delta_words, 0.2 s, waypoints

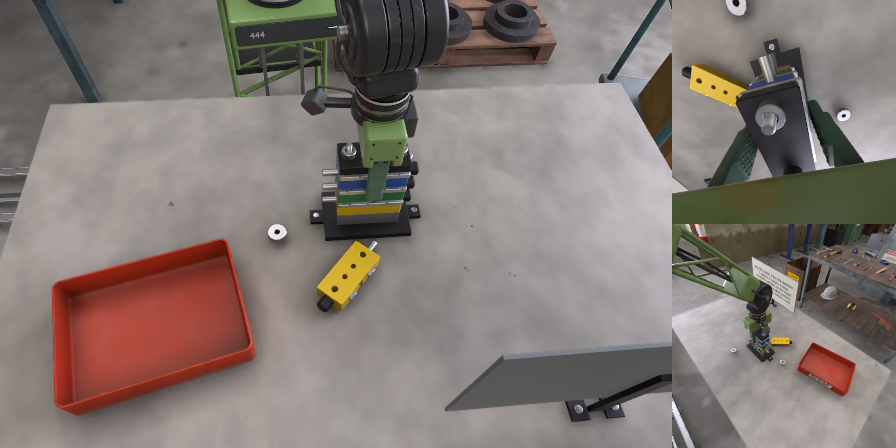R 65 534 417, 0 100 0, -9 0 100, 60. Base. Camera 638, 3 85 53, 100 -3 0

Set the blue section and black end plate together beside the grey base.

R down 3 B500500500
